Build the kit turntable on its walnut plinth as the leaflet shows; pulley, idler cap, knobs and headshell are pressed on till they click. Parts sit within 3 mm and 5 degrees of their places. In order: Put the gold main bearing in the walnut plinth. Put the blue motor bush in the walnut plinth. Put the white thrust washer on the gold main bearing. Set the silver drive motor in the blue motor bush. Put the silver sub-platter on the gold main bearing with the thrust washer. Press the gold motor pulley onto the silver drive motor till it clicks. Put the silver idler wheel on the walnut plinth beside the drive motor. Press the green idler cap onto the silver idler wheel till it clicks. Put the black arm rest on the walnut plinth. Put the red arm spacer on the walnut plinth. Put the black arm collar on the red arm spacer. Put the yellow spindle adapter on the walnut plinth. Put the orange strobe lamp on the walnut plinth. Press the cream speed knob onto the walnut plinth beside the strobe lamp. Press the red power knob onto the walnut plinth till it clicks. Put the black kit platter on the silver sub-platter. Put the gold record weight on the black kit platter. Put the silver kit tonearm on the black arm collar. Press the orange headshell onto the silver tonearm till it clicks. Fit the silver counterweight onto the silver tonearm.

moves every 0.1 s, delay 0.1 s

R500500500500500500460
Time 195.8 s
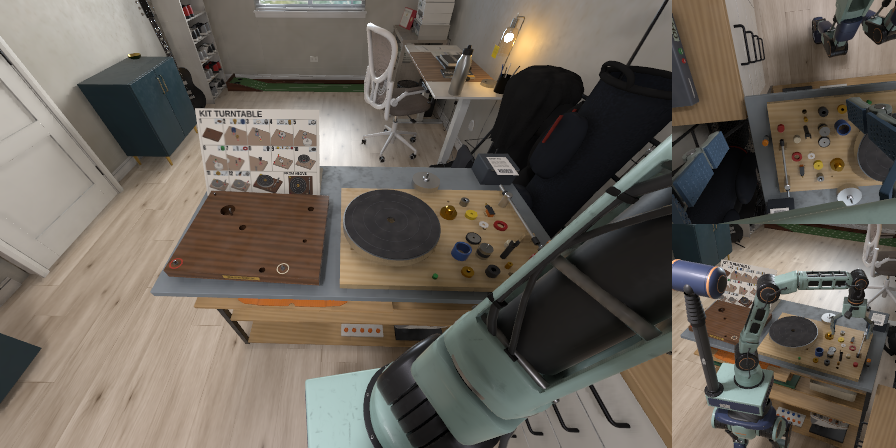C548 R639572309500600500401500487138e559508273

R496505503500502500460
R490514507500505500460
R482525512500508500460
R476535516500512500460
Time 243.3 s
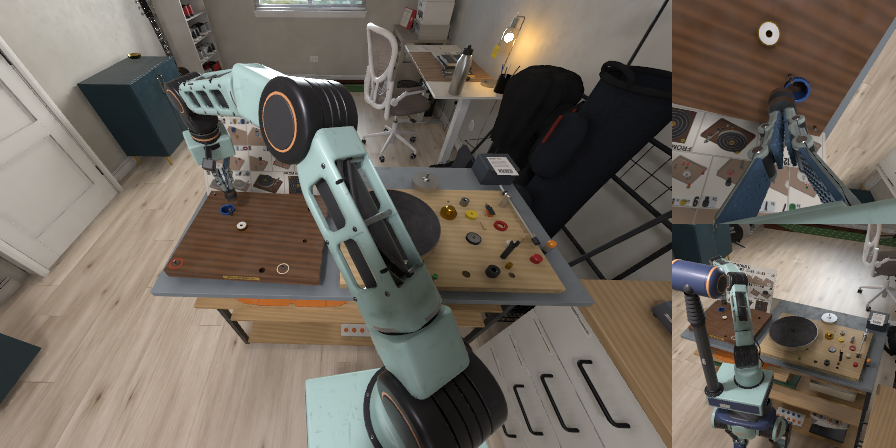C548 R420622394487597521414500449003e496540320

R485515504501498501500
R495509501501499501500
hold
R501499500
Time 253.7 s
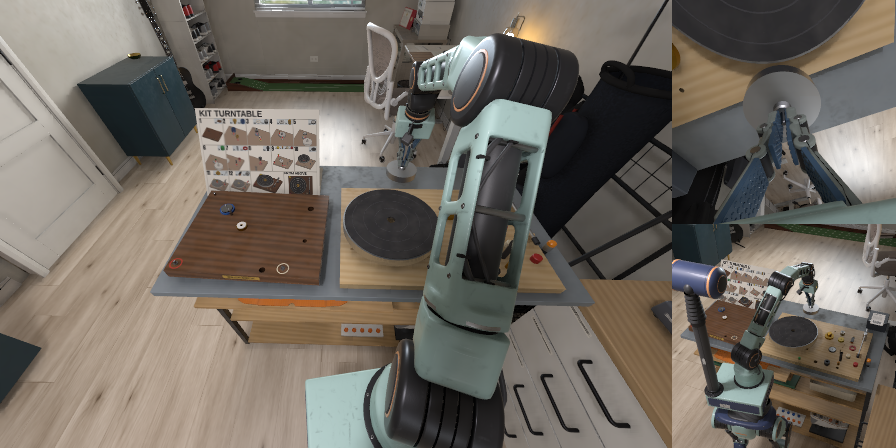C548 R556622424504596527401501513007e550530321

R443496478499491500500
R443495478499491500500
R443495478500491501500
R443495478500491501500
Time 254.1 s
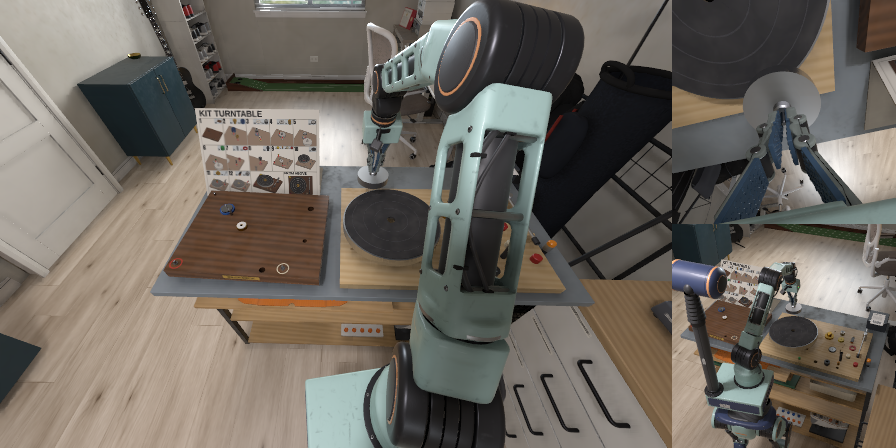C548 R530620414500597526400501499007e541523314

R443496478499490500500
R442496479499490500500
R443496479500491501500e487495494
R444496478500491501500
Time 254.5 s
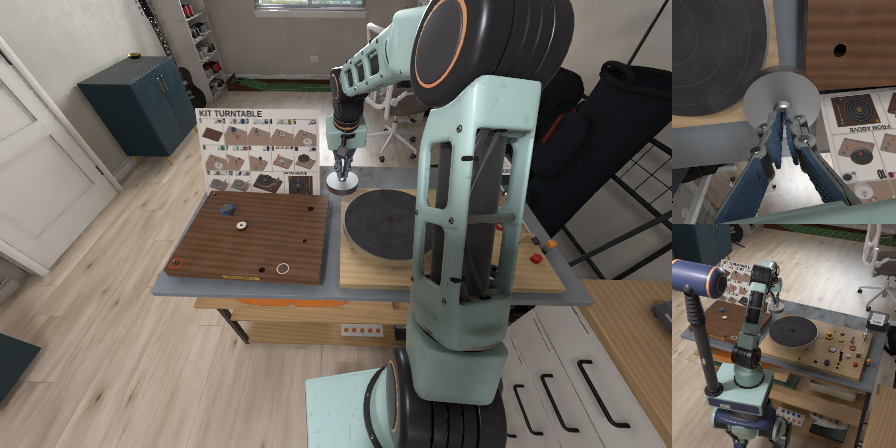C548 R505619405496597526401501484007e533519309

R444495478500491500500
R442496478499490500500
R442496478500490501500
R443496478500491501500
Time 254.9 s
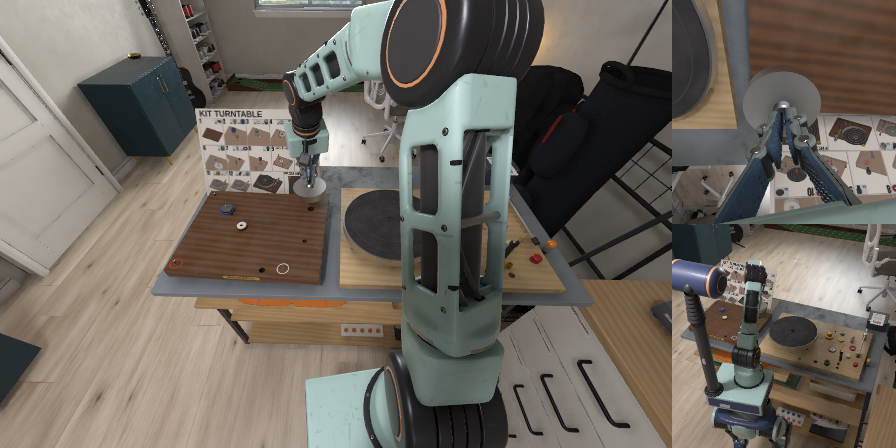C548 R480618395493597525404501471007e527518308

R442495478500491501500
R443496479500490500500
R442497479500490501500
R444499479500491501500
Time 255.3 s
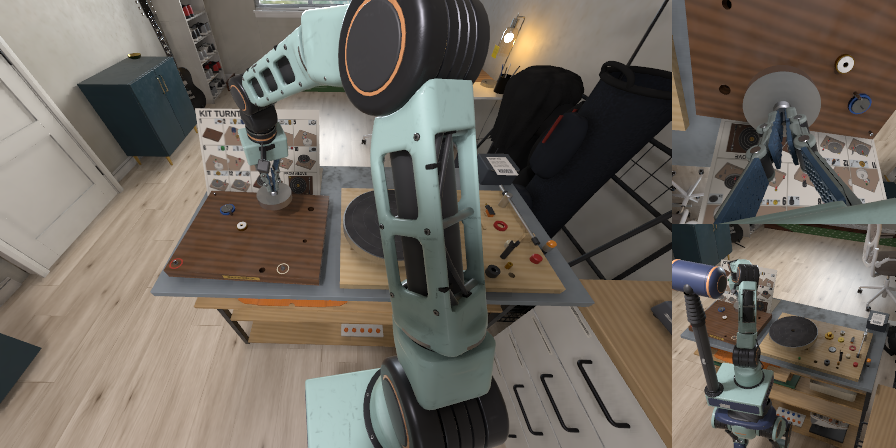C548 R452616385489597523410500456007e515520308

R451505481500492501500
R461512484500493500500
R477516491500496501500
R490516496500498501500e495507507
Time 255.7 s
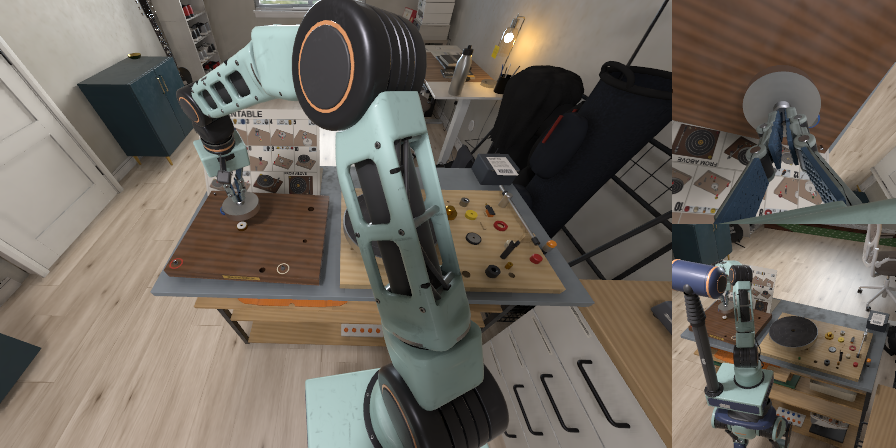C548 R434619378486597522415500447007e508524310

R498509499e500504505
R500502500e500501502
R500498499
hold
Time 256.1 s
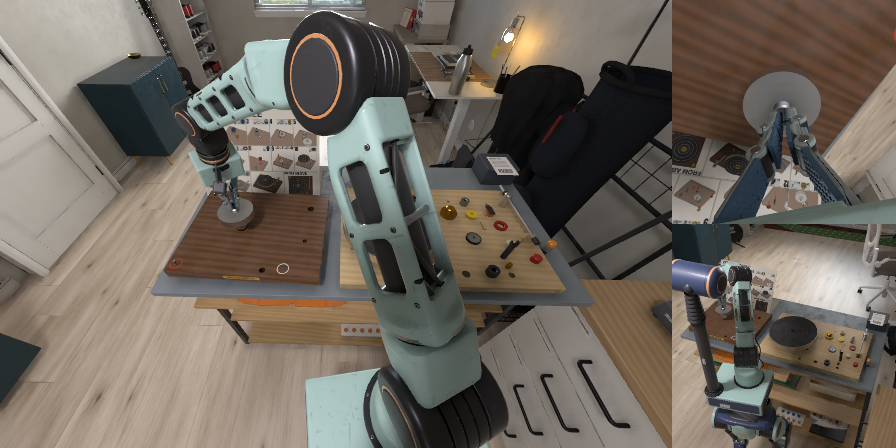C548 R431624377485597521416499445007e506526312

hold
R501501499
R501504499
R501505499
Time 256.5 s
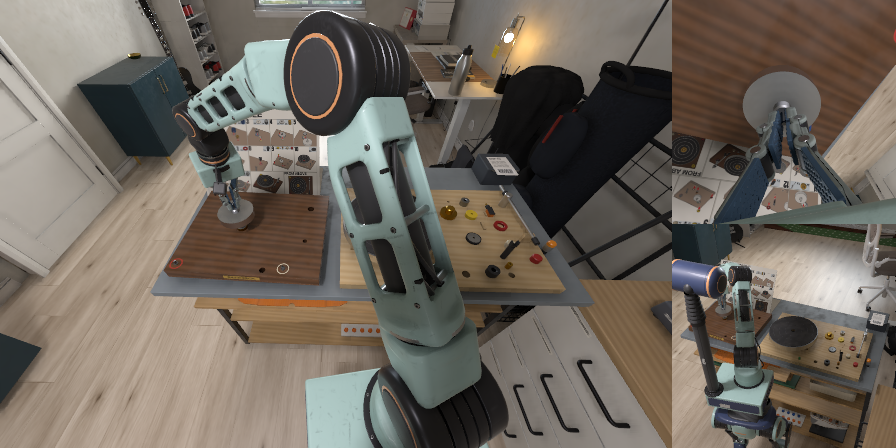C548 R431624376485597521416499445007e506526312

R501504499
R501504499
R500505499
R500505500
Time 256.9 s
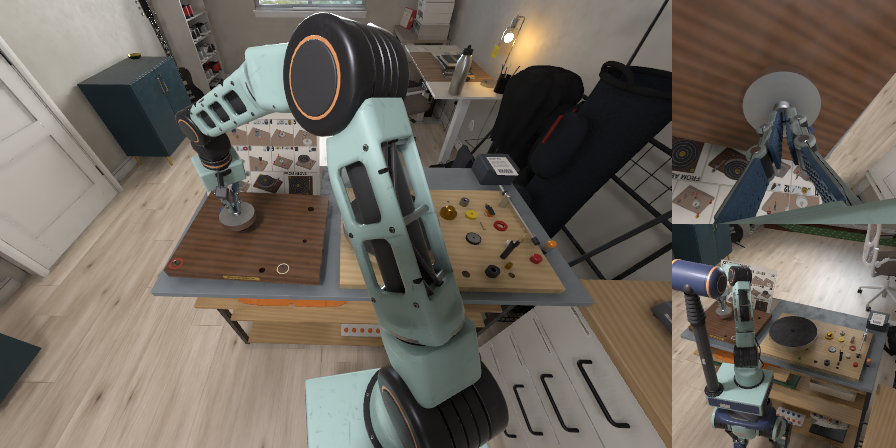C548 R431627376485597521416499445007e506526312

R500504500
R500504500
R500505499
R500505499
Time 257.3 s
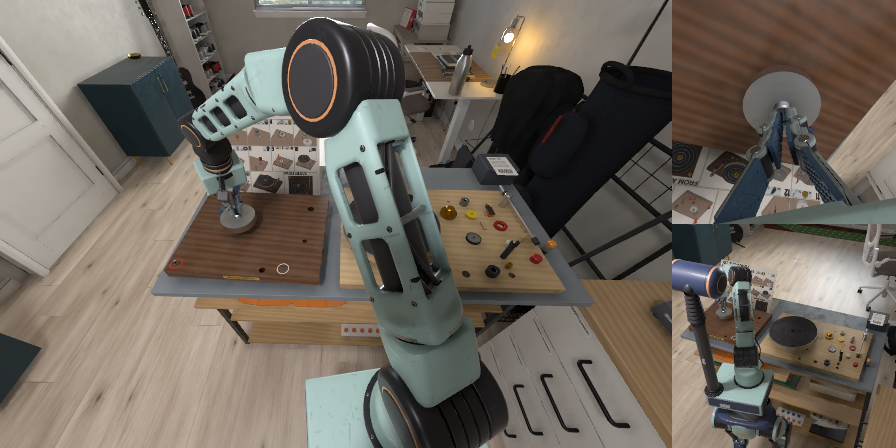C548 R431629376485597521416499445007e506527313

R501504499
R500504500
R500504500
R500504500
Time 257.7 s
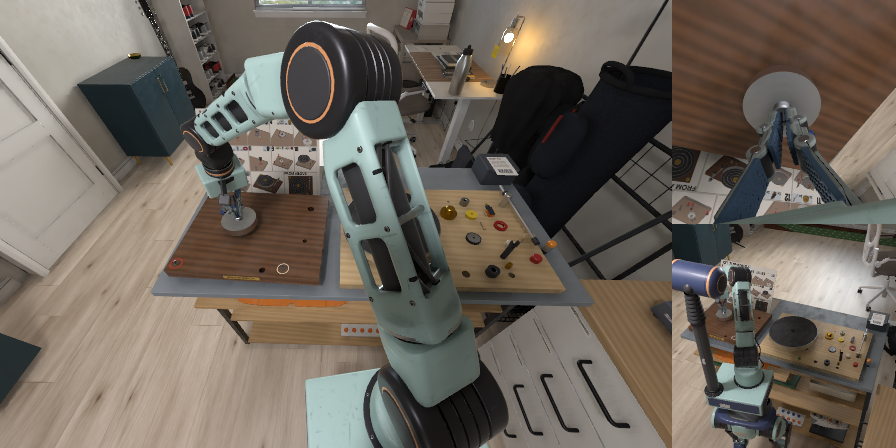C548 R431632376485597521416499445007e505528313

R500504499
R500504499
hold
R501501500
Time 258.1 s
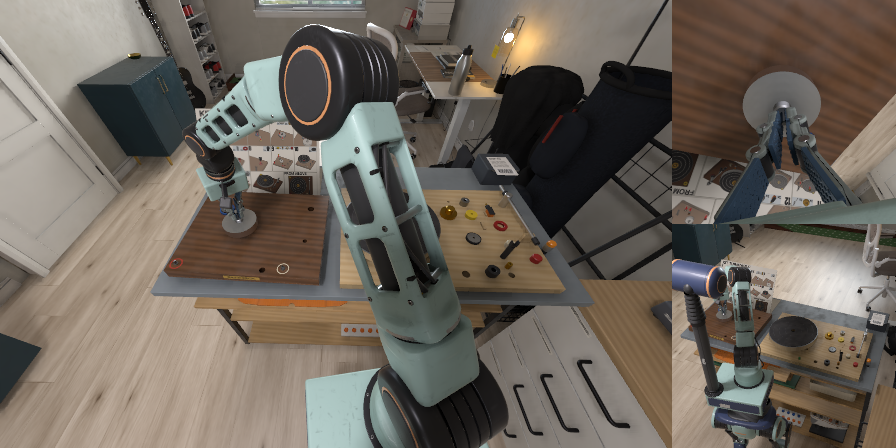C548 R431634376485597522416500445007e504528314

hold
hold
R500499500
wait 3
R500500500500500500514
R500500500500500500508
hold
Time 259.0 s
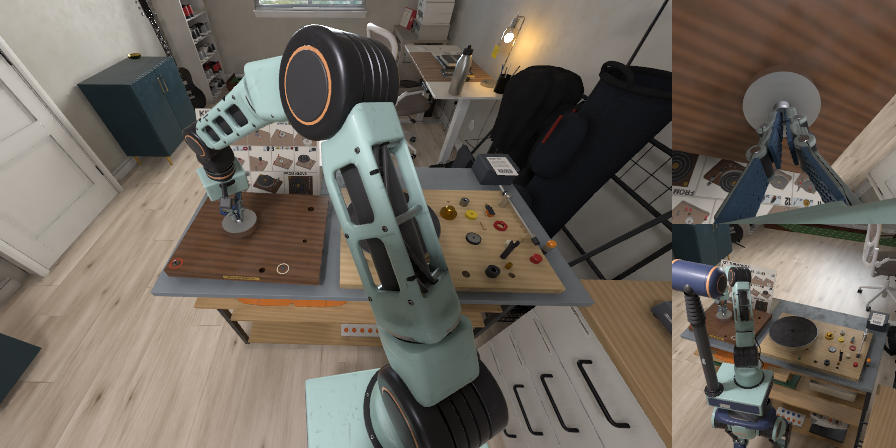C548 R431634376485597521416499445007e504528314

hold
R500499500
R500491500
R500482500
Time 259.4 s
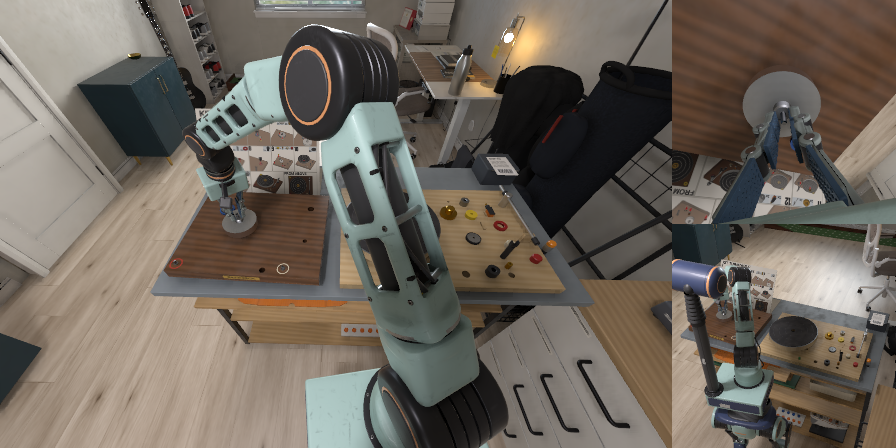C548 R431633376485597521416499445015e505528313

R501477500
R503478499500500500515
R513484498500502500500
R526489496500505500500
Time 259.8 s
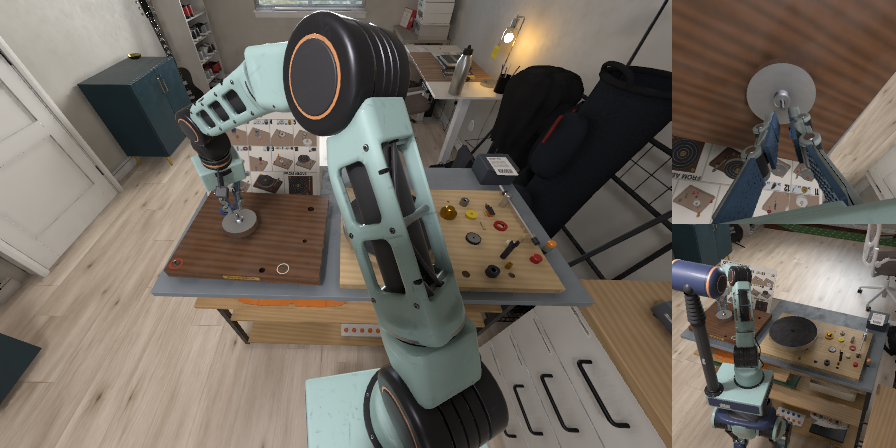C548 R432625376485597522416499445015e507525311

R541494494499508500500
R552498492499510500500
R559500491499511500500
R561500490499512499500
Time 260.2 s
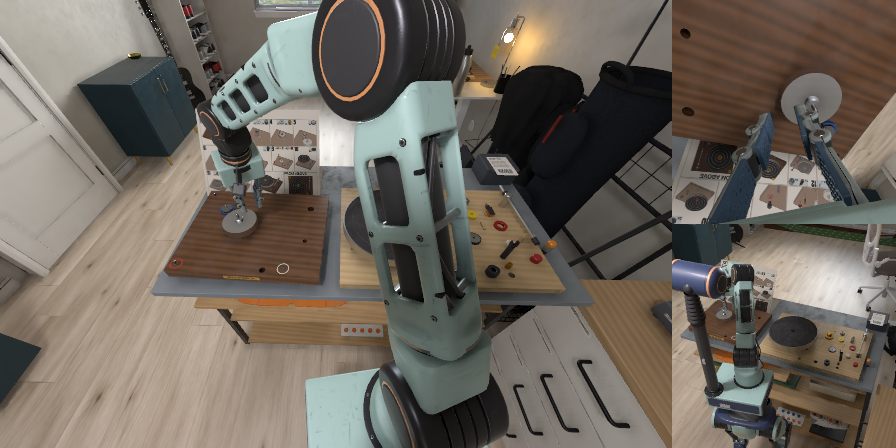C548 R451622373488597523410499456030e518515301

R561501490498512499500
R561501490498511500500
R562501490498511500500
R561501490499512499500
